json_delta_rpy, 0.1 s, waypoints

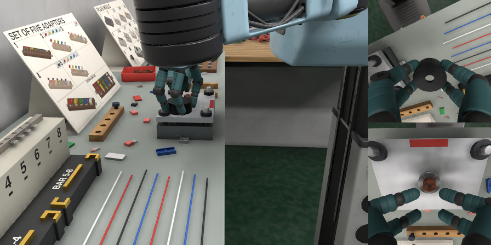R 341 -99 92, -1 0 -100, 1 100 0, 24, tips 19 -20 109, 19 20 109, -19 20 109, -19 -20 109. L 322 108 135, 1 1 -100, 40 92 1, 31, tips 19 24 130, 19 -24 130, -19 -24 130, -19 24 130. Base. Camera 239 819 392, 10 -92 -39, -100 -10 -2

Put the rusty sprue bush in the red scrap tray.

{"right": {"position": {"x": 0.0, "y": 0.0, "z": -22.0}, "rotation": {"roll": 0.2, "pitch": -0.3, "yaw": 0.0}, "grip": 0.21, "thumb": {"thumb_x": 0.0, "thumb_y": -0.2, "thumb_z": 0.1}, "index": {"index_x": 0.0, "index_y": 0.1, "index_z": 0.6}, "middle": {"middle_x": 0.0, "middle_y": -0.2, "middle_z": 0.3}, "ring": {"ring_x": 0.0, "ring_y": -0.6, "ring_z": 0.3}}, "left": {"position": {"x": -0.7, "y": 0.4, "z": 0.6}, "rotation": {"roll": 0.1, "pitch": 0.4, "yaw": 0.4}, "grip": 0.15, "thumb": {"thumb_x": -1.3, "thumb_y": -23.1, "thumb_z": -8.3}, "index": {"index_x": 2.0, "index_y": 37.9, "index_z": -20.0}, "middle": {"middle_x": 2.0, "middle_y": 38.8, "middle_z": -21.9}, "ring": {"ring_x": 2.0, "ring_y": -39.0, "ring_z": -22.0}}, "base": {"forward": -0.1, "left": 0.2, "turn_left": 0.0}}
